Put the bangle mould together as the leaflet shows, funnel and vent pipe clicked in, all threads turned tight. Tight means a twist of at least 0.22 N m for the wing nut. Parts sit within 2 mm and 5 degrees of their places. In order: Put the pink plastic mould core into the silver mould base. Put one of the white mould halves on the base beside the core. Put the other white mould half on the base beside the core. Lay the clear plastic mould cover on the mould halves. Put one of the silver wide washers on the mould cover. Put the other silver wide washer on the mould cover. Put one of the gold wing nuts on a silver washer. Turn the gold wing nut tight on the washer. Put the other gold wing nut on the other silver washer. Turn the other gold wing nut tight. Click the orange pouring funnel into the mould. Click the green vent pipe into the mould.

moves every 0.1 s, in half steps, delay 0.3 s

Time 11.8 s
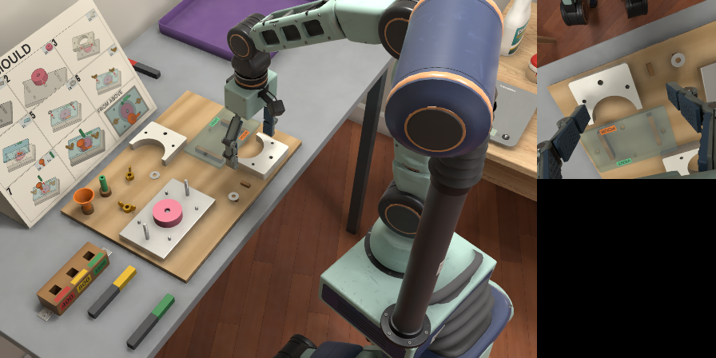C548 R495766506499600499442499418112e556653459

R500500502
R500500502500498500500
hold
R500500500
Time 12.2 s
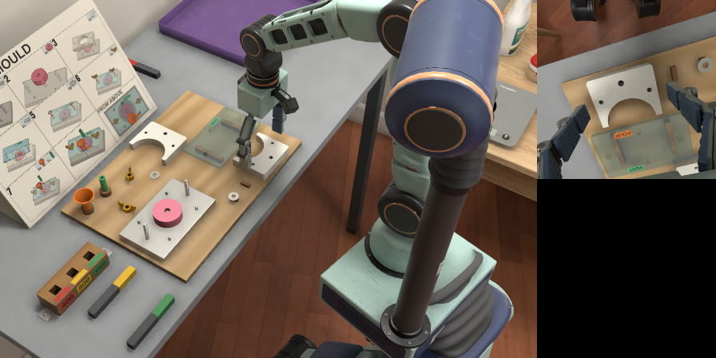C548 R499769510500600500446500416112e556653460

R500502498
R502516498
R502528500
R502532500
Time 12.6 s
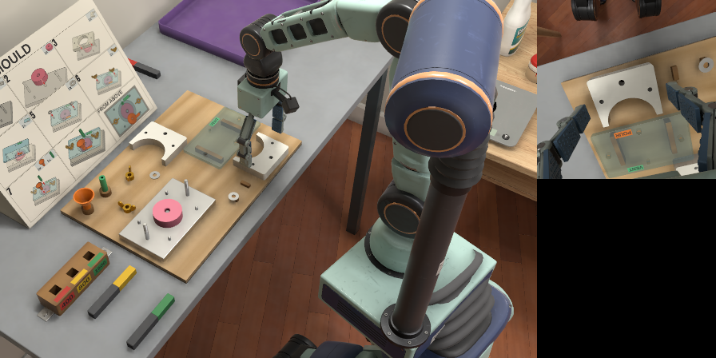C548 R499769510500600500447500415112e556653460

R502526500
R502514500
R500504500
hold
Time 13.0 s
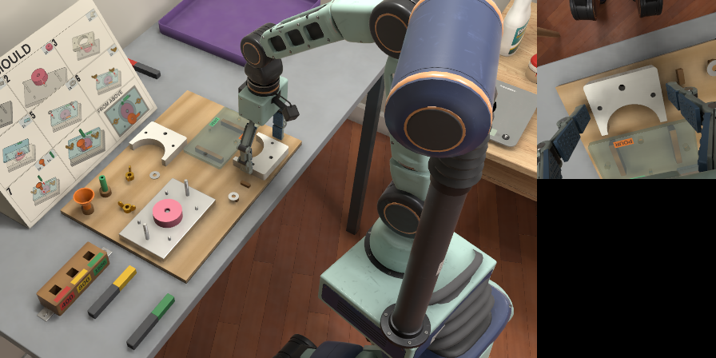C548 R500776510500600500447500415112e553654462

R500500500500500500474
hold
hold
hold
hold
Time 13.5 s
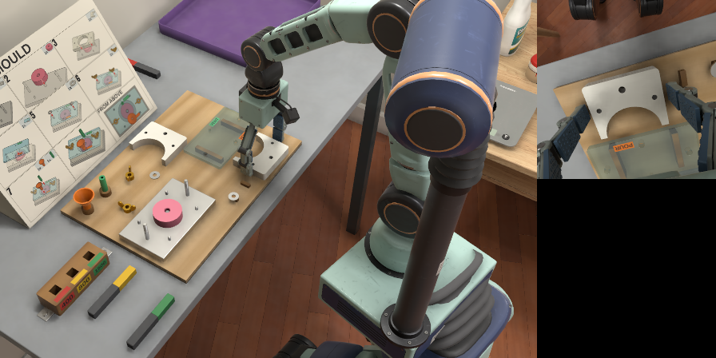C548 R500776510500600500447500415105e553654462

hold
hold
hold
R498478498500502500500
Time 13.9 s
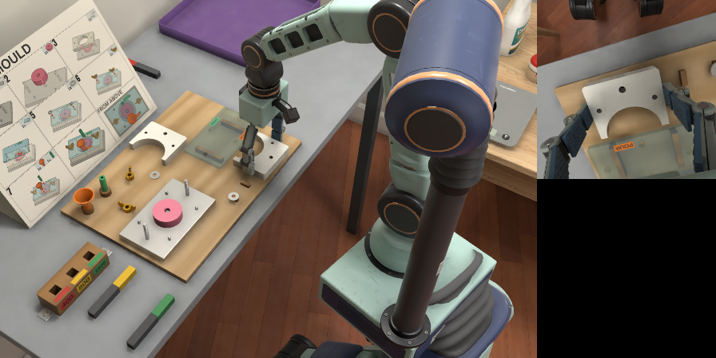C548 R500776510500600500447500416099e553654462

R495454493500508500500
R479434480500522500500
R462426465500536498500
R443436445500550498500
R431456431498560500500
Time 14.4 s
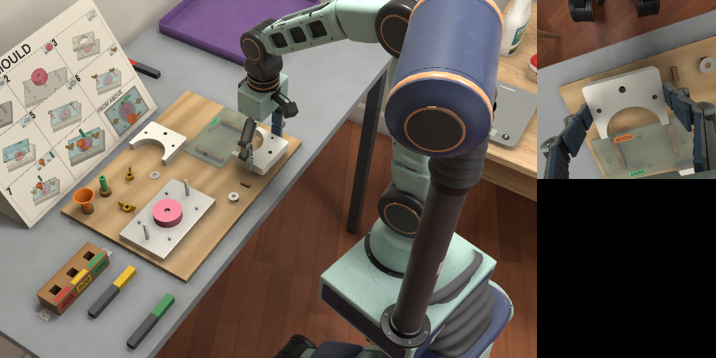C548 R498768508499600500440499420099e557653459

R423476421498568500500
R419490420498574500500
R417498420500576502500
R419502420500576502500
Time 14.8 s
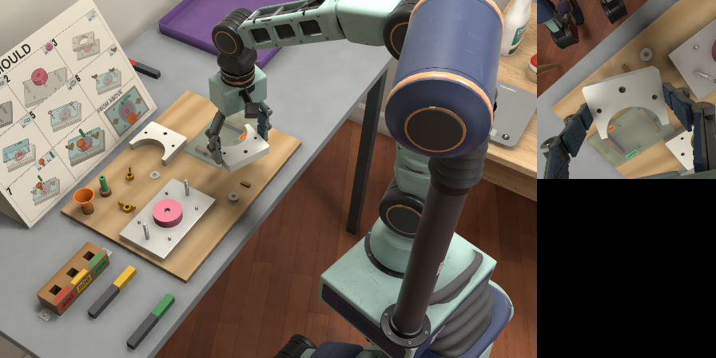C548 R486757496500600500415500447099e557653457

R419504418500574502500
R419504420500570502500
R422506423500560502500
R431508431498550502500e447518480
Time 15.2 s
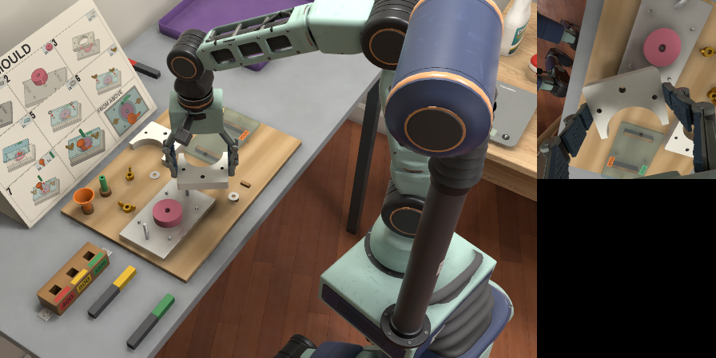C548 R466757476501600500400501508099e545655456

R445508445498536502500
R460506460500524502500
R475504479500514502500
R486502487500506502500
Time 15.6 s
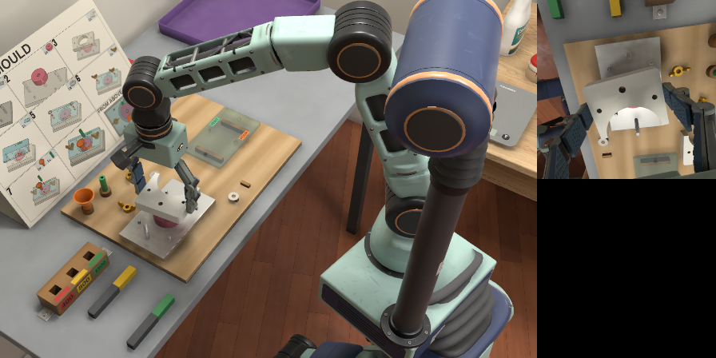C548 R452759462501600500410501543099e536658454

R491500492500504502500
R495500495
hold
hold
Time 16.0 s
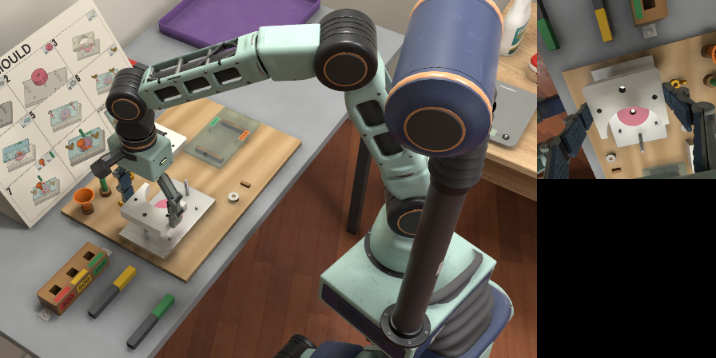C548 R447760457500600500414500551099e530660452

hold
R500508500
R502518502
R502528502
R500534500
